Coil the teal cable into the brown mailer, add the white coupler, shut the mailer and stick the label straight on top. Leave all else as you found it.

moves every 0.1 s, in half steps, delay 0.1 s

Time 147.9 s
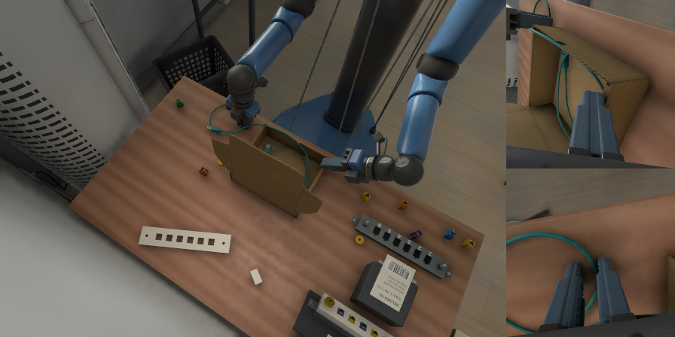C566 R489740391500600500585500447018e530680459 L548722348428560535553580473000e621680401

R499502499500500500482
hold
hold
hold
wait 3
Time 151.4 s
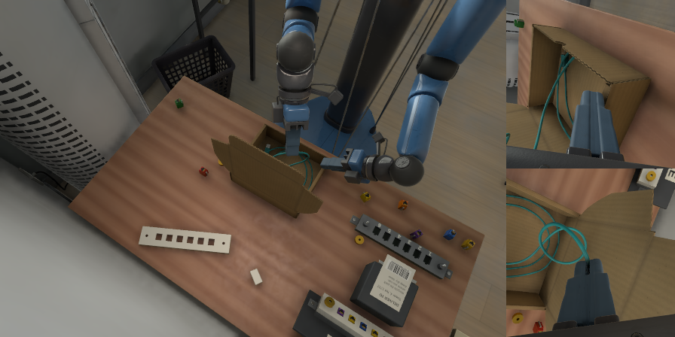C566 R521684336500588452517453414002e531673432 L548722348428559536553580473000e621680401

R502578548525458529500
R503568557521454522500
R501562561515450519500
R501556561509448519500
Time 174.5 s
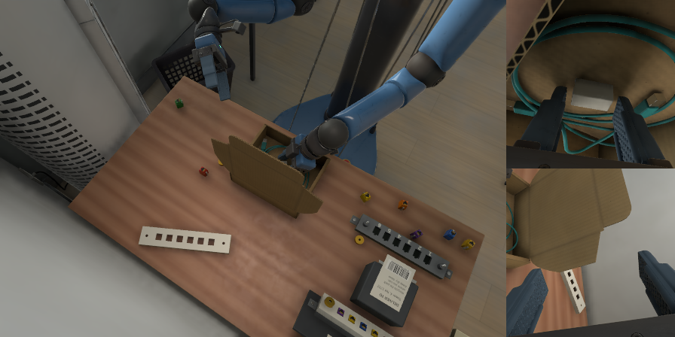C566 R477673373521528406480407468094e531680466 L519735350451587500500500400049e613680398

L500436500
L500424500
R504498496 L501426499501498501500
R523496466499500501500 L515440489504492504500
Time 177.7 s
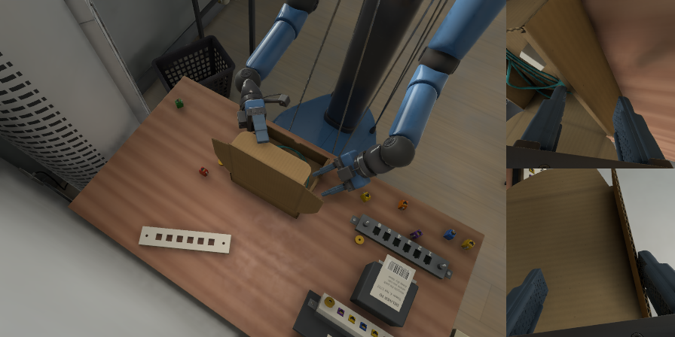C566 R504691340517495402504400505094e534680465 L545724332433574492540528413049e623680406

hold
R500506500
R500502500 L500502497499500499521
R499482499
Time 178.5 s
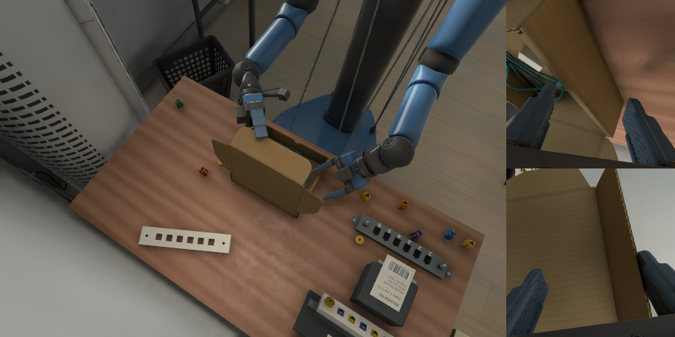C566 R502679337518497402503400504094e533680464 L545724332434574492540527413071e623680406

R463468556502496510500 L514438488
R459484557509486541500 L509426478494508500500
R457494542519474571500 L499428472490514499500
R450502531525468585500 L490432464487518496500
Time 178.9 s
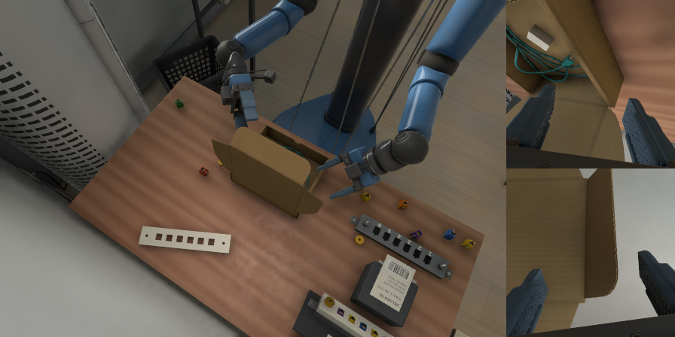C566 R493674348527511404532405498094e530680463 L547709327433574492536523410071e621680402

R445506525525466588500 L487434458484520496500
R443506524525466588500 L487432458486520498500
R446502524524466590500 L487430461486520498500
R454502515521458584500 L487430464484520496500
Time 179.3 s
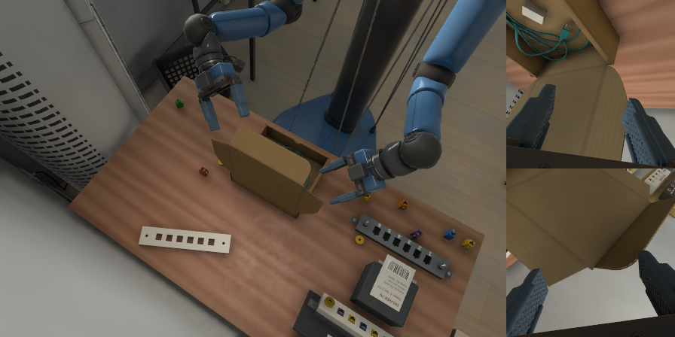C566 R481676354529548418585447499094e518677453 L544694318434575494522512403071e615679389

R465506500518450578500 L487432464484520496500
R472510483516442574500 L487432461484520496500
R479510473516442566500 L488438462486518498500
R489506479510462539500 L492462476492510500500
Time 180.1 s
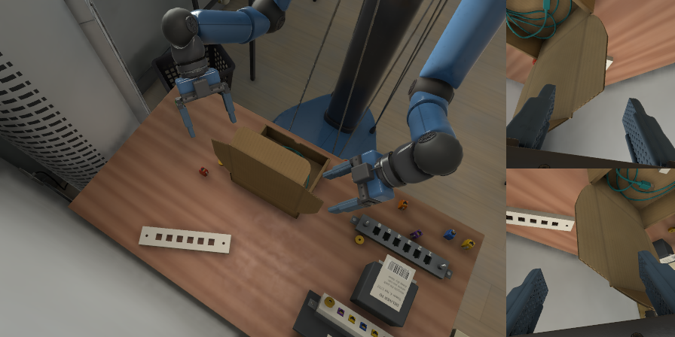C566 R474678351525576440592502540094e507670438 L541678309435576495506498400071e608674375

hold
hold
L500502497
L500500500
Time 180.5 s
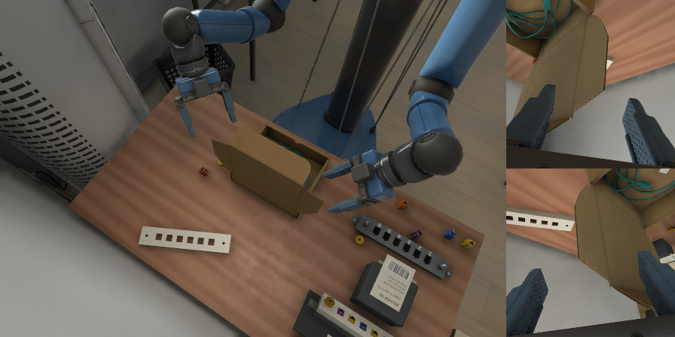C566 R474678350525576440592502539094e507670438 L541678309435576495506499400071e608674375

hold
hold
hold
R503518481503500500460 L481520497501500499460
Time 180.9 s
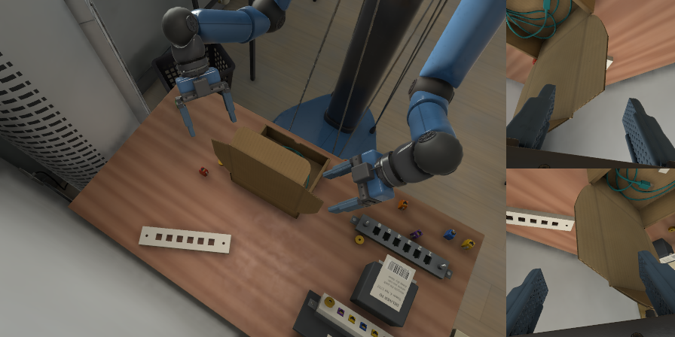C566 R474678351525576440592502539094e507670438 L541678309435576495506499400071e608674375

R508536464503500500460 L466538493503500497460
R511540464503500500460 L466538493501500499460
R510532474 L473530497500500500460
R508520485500500500460 L484520499500500500460
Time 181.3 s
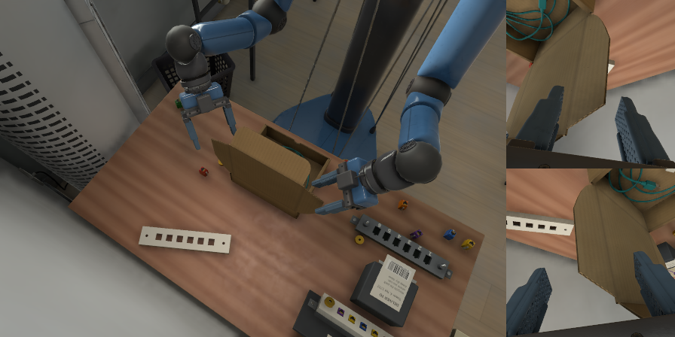C566 R476686343525577441592500539071e508670435 L534686308436576496506500400040e606674375

R505508494499500499460 L493510502500500500460
R501502499500500500460
R503500503500504500460 L500500506500496500500
R523500516501524501472 L503500524501474499500
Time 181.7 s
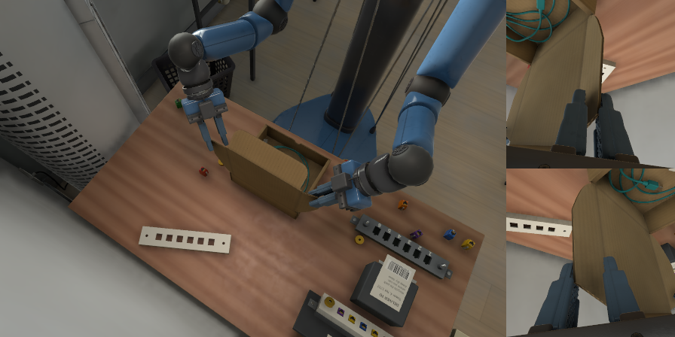C566 R477687343525577441592500539015e509670436 L533687309435576496507500400003e606674375

R541500526503548503500 L505502545501450496500
R538502521503572503500 L502502545500428494500
R533504508501586501500 L492504536498416496500
R534508510492588503500 L490506534492414503500
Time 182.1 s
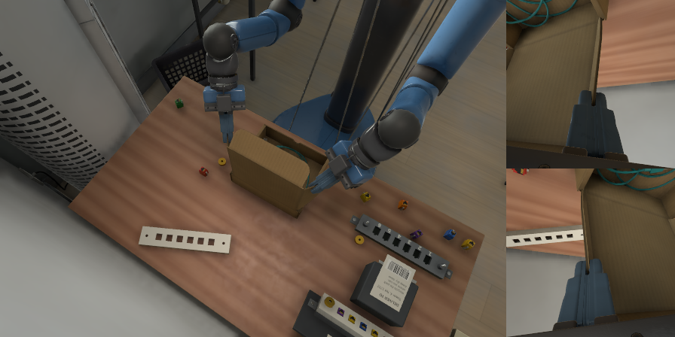C566 R484686347493577437599500489001e523677446 L533687316446576465556501417002e611679391

R536512517481580509500 L496512543485422511500
R538524535467556516500 L514524553473446524500
R539534552456532522500 L528534561462470530500
R538538556457516523500 L532538559463484529500
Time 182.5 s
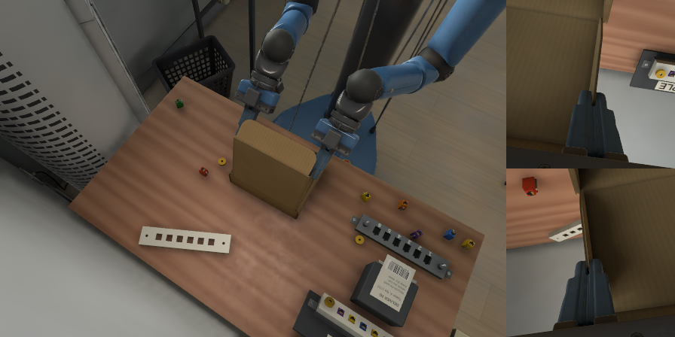C566 R492690354456556430585500447001e536680470 L536690327457555428586500448002e628680408

R528536544468506520500 L525538544471494523500
R518534530475502515500 L520538532477498517500
R514536526475502515500 L518538527478498515500
R514536526478500515500 L520540526479498514500
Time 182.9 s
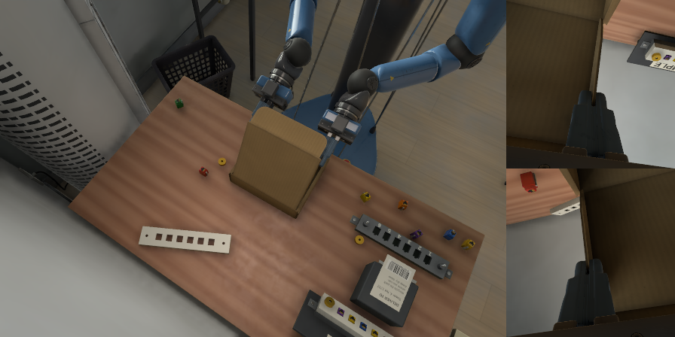C566 R497697362448530420583498444001e538678488 L540697336452529417587502450002e643678413

R514536523481500515500 L519540523484500512500
R512536519484502512500 L517542520485500511500
R512538516485502511500 L515542519488498510500
R511538515486500512500 L515542516488500508500
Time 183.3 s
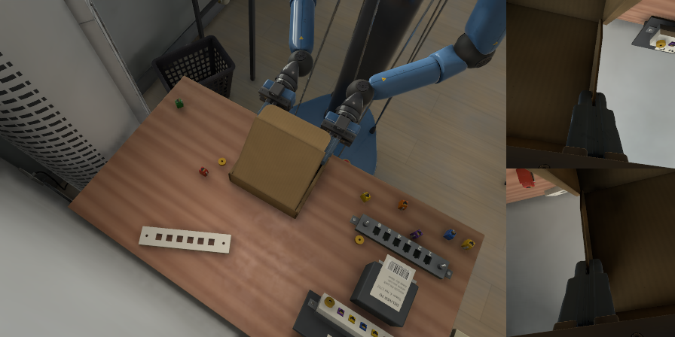C566 R501704367445509417583497445001e537677493 L543704340449507414586502449002e646677412

R505534513494494516500 L513538512487506499500
R502528507501490517500 L513532506490508491500
R500518503506492511500 L509524502498506490500
hold
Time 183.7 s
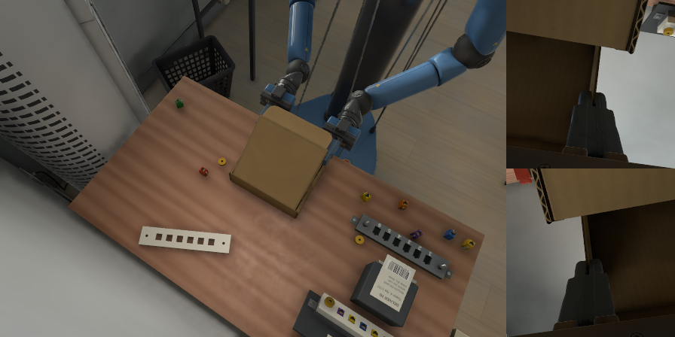C566 R501708370449497414586503449001e537677493 L545708342445495417584496445002e646677412

hold
L503514500508500494540
L504514501508500494540
L504514501508500494540
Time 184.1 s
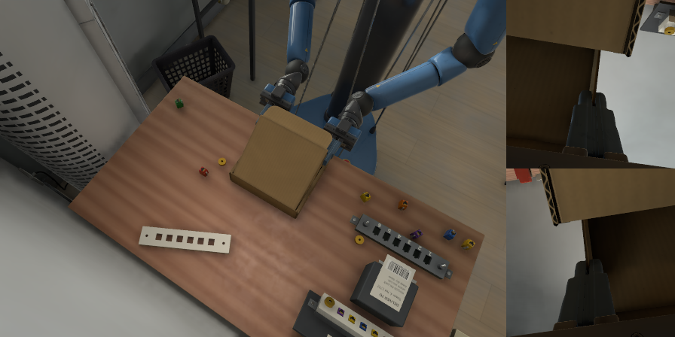C566 R502708370450497414586504450001e538677493 L545709342445496417583496445010e647677412

L501506499505500494540
L500502497503500497540
L499500499501500499540
L499500499501500499540
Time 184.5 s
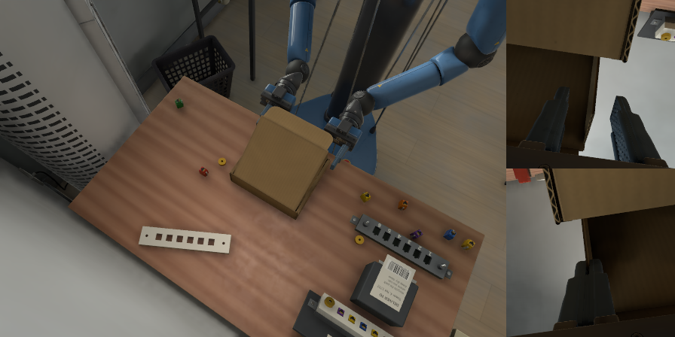C566 R502708370450497414586504450001e538677493 L546709342445499417583496445059e647677412

L499500499501500499535
hold
hold
hold
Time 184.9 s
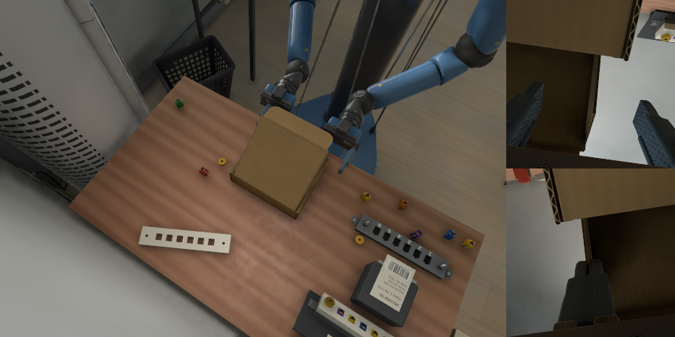C566 R502708370450497414586504450001e537677493 L545709342445500417583495445094e647677412

L511502515
L529502543
L544494559507500504500
L548482563519502509500
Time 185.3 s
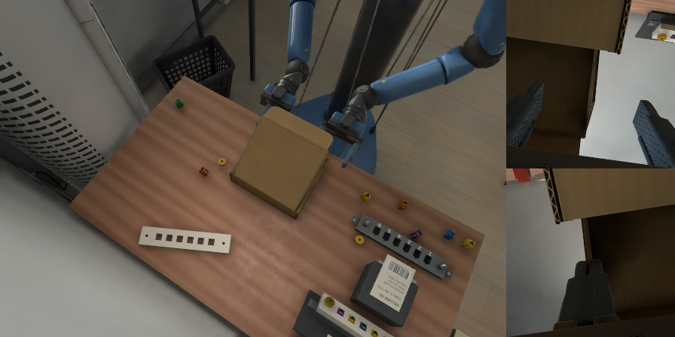C566 R502708370450497414586504450001e537677493 L551709351445501417583498445094e655674409

L548476554539506511500
L546474545559510513500
L531466537569504514500
L511456529570492512500
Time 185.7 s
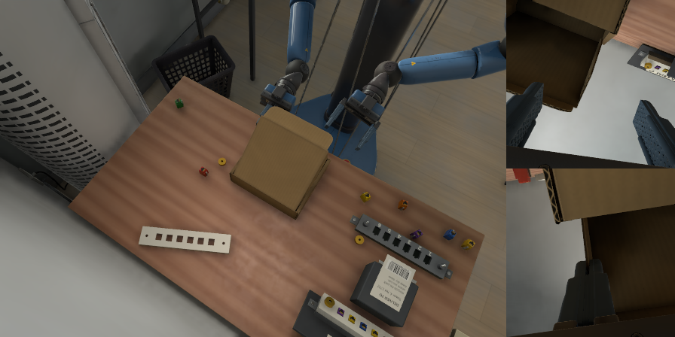C566 R502708370450497414586504450001e538677493 L561703361440528425580527447094e673665404

L495454523570482510500
L481456515564466510500
L469462510556448510500
L453468504559440510500
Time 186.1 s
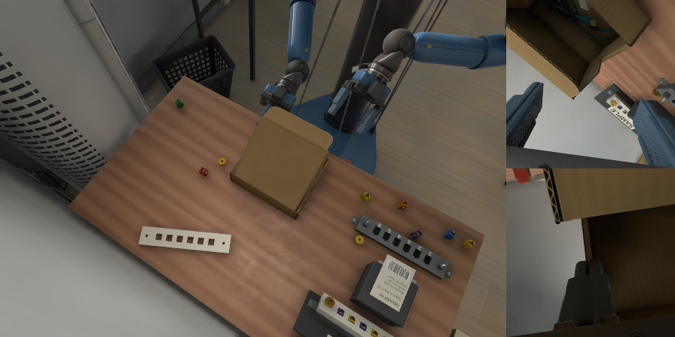C566 R502708370450497414586504450001e537677493 L558693365455558432585552488094e663671405

L433476493567440515500
L413484483573444521500
L397488476573452524500
L394496471575458525500
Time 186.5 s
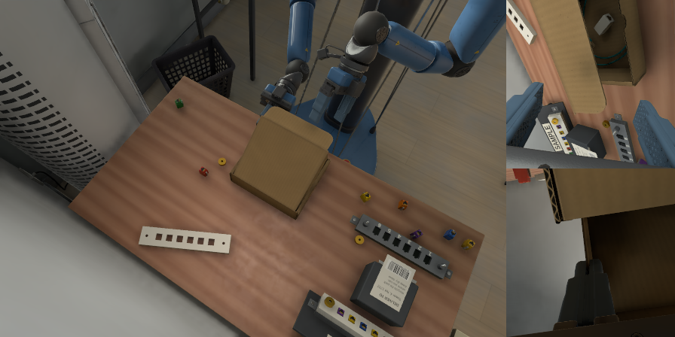C566 R502708370450498414586504450001e537677493 L539689362469584456569552550094e624680405

L401510469575462528500
L425512475559472524500
L467506489529488513500
L493502499
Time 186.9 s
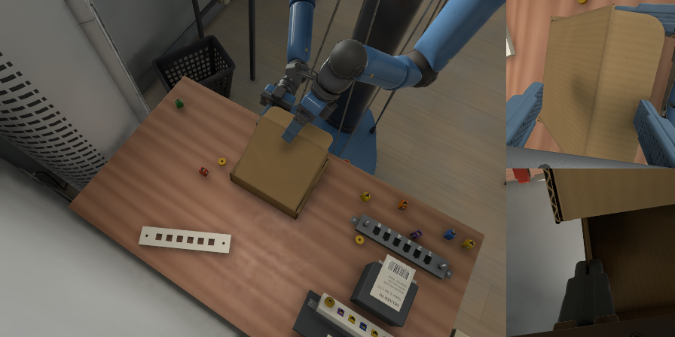C566 R502708370450498414586504450001e538677493 L524690357461591486549533581094e607679397

hold
hold
L500502500
hold
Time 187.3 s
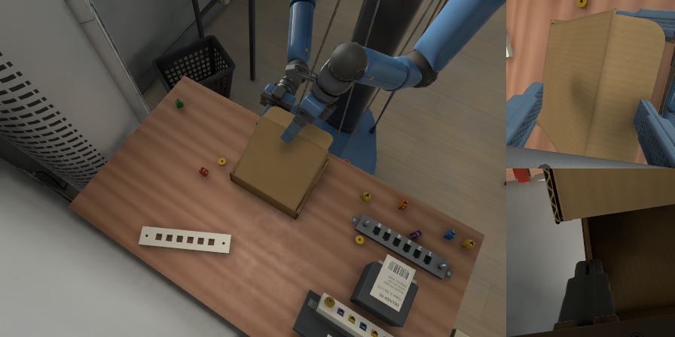C566 R502708370450498414586504450001e538677493 L524690358461591485549534580094e607679397

L500502500
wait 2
L499502499
hold
R496508499507500498512
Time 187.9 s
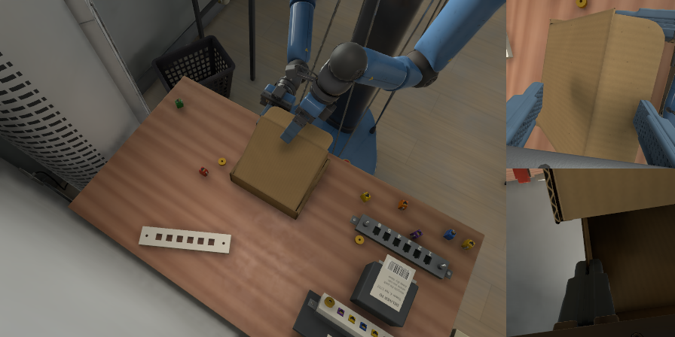C566 R502708370450498414586504450001e538677493 L524691358461591485549534580094e608679397

L501506496
R500508503 L503510494500502500500
R513502528 L503508494
R526498551503502497500 L501502499
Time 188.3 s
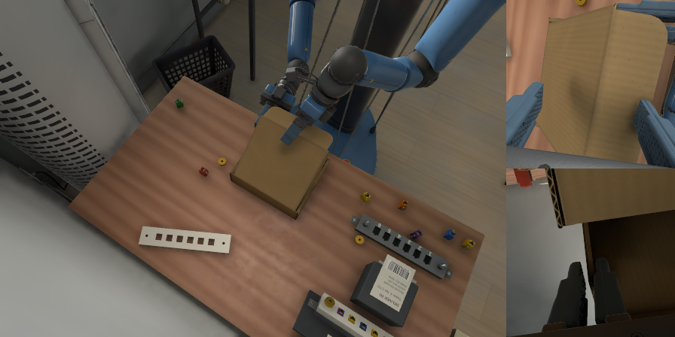C566 R503709372450500414586505450013e537676496 L524692357461591486549534580094e608679397

R521496549509506490500
R510496534518510481500
R505496524523512475500
R505496521526512475500
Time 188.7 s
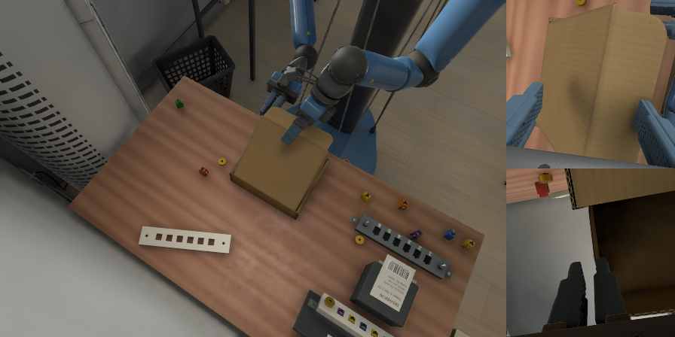C566 R506708381445516418583500445013e533673504 L524692357461591486550534580094e609679398

R505500521526510475500
R500512521527506470500
R494520522530500465500
R492520520530498465500
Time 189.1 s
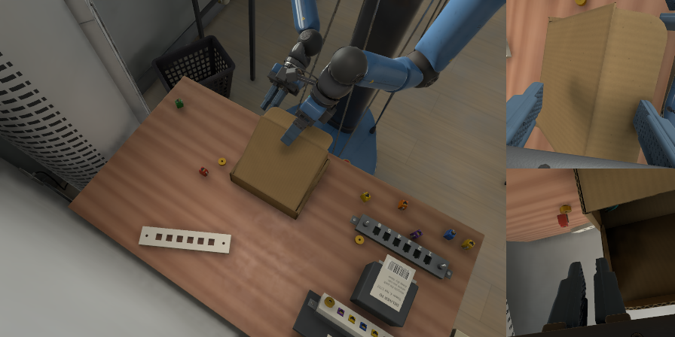C566 R506710385449545427580493440013e535672507 L524692357461591486550534580094e609679397

R494518513525490469500
R489518498519480476500
R484516488512472484500
R482514484508470485500
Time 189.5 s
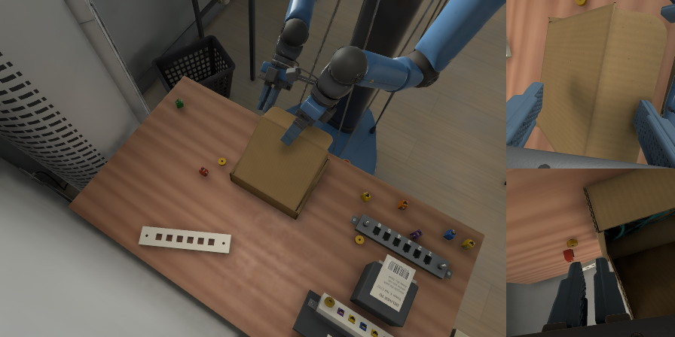C566 R503714386468564430585487449013e547673503 L524692357461591486550534580094e609679397

R482514481505470486500
R479518467498466485500
R472520453489462482500
R466516436484468482500
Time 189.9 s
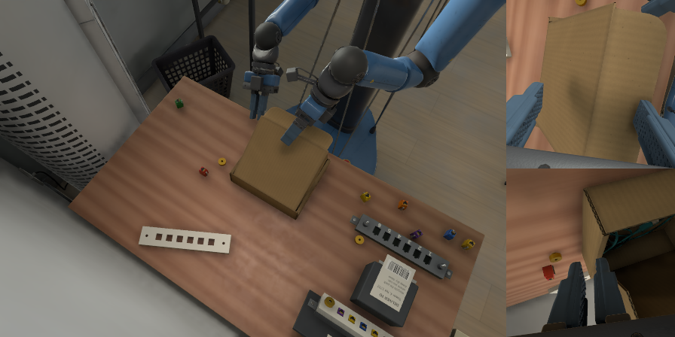C566 R498718379494565424593475472013e550677487 L524692357461591486549534580094e609679397

R462512414484482485500
R469516415488494489500
R485524448
R496524480
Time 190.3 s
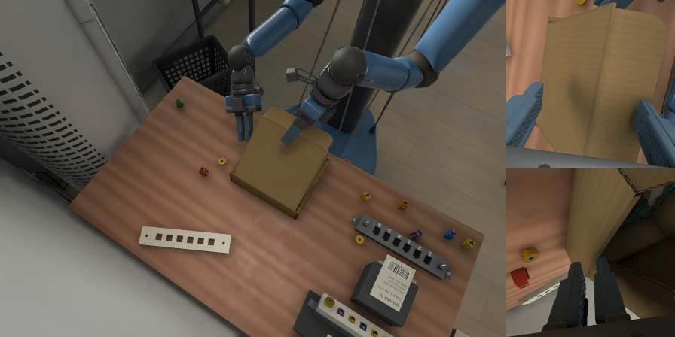C566 R491722363506557418592466483013e539680472 L524692357461591486550534580094e608679397

R503512497
hold
hold
hold
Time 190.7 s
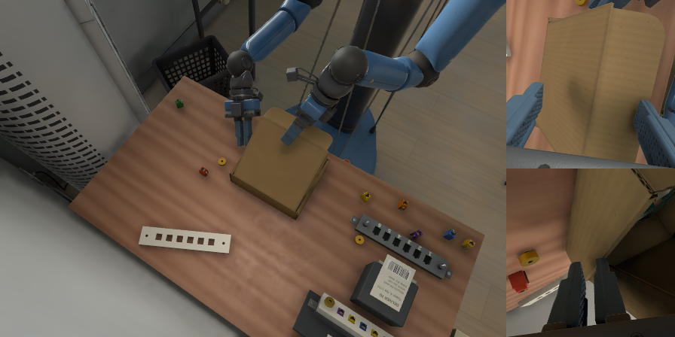C566 R491723362505557418592466482013e538680472 L524692357461591486550534580094e609679397

hold
hold
L499498499
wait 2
L506522505503500497500
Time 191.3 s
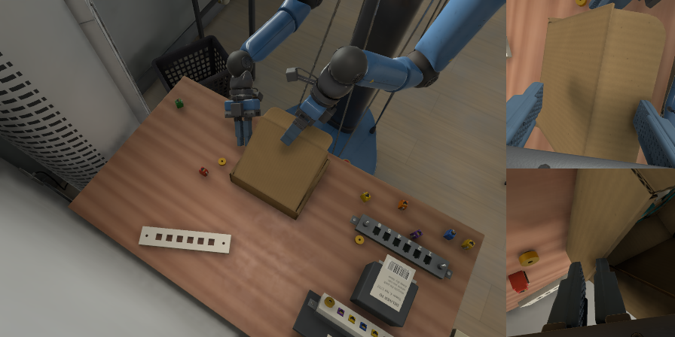C566 R491723362505557418592466482013e538680472 L524692357461591486550534580094e608679397

L509544511507500495500
L508550510508500494500
L503546506507500495500
L497546494
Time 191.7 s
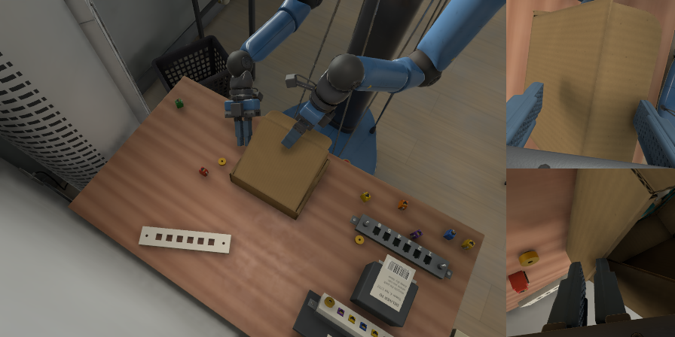C566 R491723362505557418592466482013e538680472 L526701359464593490551528581094e611679399

L492548485501500499500
L485550475504500498500
L480552468507500495500
L491552481511500494500
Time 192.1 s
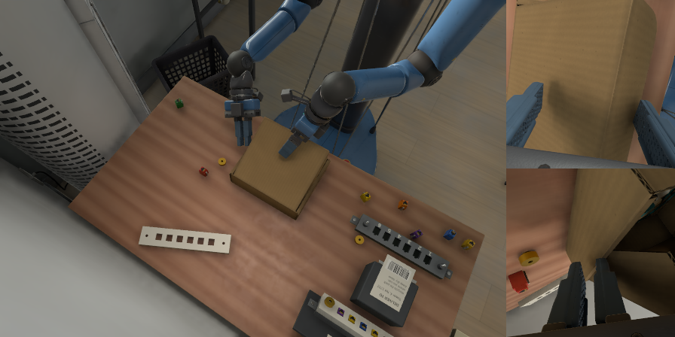C566 R491723362505557418592466482013e538680472 L523711355466594494551524583094e609679397

L503552497514500491500
L506534503508500494500
hold
hold
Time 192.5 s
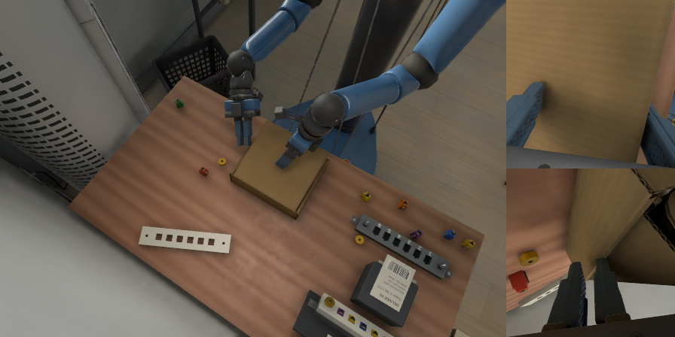C566 R491723362505557418592466482013e538680472 L523719354469595500552517584094e607679396

L503508500
L504506501504500496500
L510496512514500491500
L518490525522502485500
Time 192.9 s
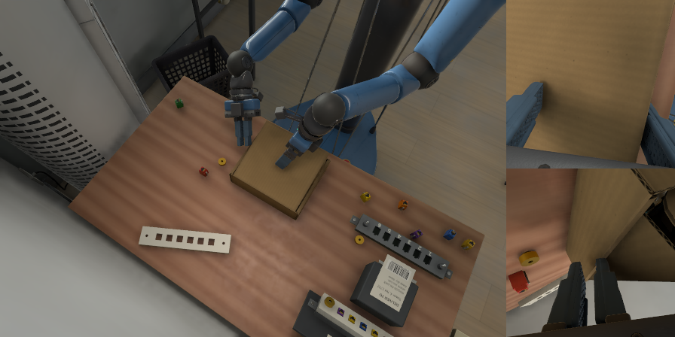C566 R491723362505557418592466482013e538680472 L523719354470595501552516584094e607678395

L517506523526502483500
L509526514523500486500
L506532508515500489500
R501506501 L503526506
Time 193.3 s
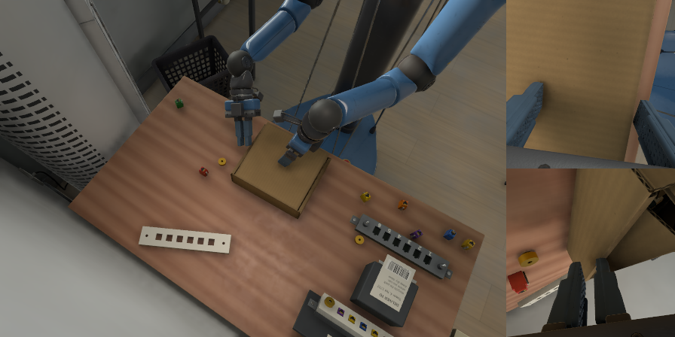C566 R491723362506557418592466483014e538680472 L525721357479597515553498585094e603677392

hold
R501502501 L503504506500500500500
R501480501 L504478504492500506500
R500456500503504497500 L507450501478500510500
